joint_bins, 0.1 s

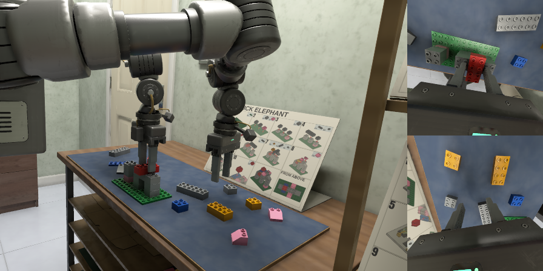R joints 104 23 -115 92 -70 12 50, 560 -201 868, 0 1 -100, -95 -31 0, 50. L joints 105 -10 -106 102 -69 10 26, 401 -61 876, 1 0 -100, 7 -100 0, 41. Torso joints 665. Base. Camera 44 -755 1127, 61 77 -19, 79 -61 8

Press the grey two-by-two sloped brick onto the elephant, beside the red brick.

128 128 128 128 128 128 128 115 131 130 130 129 127 131 130 94 128 128 128 128
